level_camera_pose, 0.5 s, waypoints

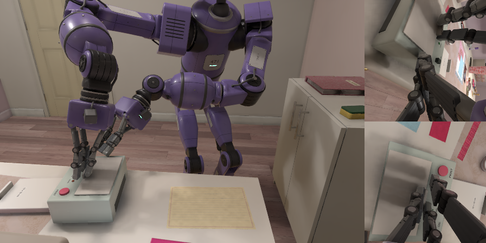R -243 353 491, -19 93 -31, -98 -21 -2, 6. L -236 371 613, -55 54 -64, -37 -84 -39, 0. Camera 449, -1 43 91, 100 1 0
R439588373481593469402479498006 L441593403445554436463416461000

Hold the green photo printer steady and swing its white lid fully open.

R440586372478592469403477499000 L441595403445556438463417458000
